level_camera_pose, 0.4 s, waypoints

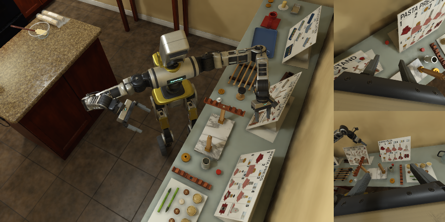R -216 1059 616, 83 49 -26, -31 2 -95, 110. L 416 1249 705, 12 91 -41, -96 0 -27, 55. Base. Camera 1572, -8 84 53, 100 10 0
R446765404583549474469502405110 L604812426512591459404500473055 B500500500

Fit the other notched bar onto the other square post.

R462796394572563473464501407055 L604812426512591460404501473055
